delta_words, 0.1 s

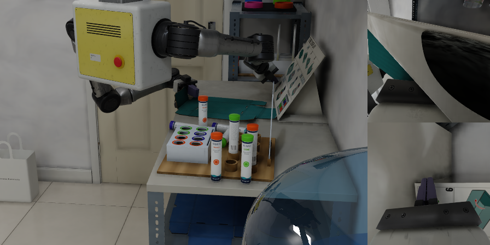R 412 606 2271, 61 64 46, 72 -69 1, 0. L 48 623 2126, 59 17 -79, 80 -1 60, 0. Base. Camera 1528, 0 34 94, 100 0 0

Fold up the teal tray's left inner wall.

R left 10 down 6 near 19 tipaway 0 open 5 L right 0 B500500500
